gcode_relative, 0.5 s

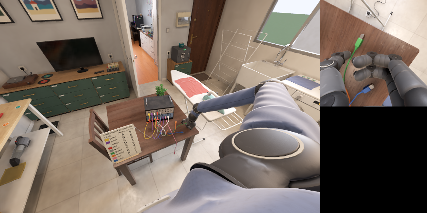R 564 -686 760, 20 -20 -96, -95 -26 -15, 27, tips 0 -74 176, 15 -25 119, -15 -25 119. Base. Camera 124 -56 1737, 61 -39 -69, -54 -84 0

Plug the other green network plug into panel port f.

G91 G1 X9.0 Y27.2 Z0.1 A0.0 B0.0 C0.0 S26.1
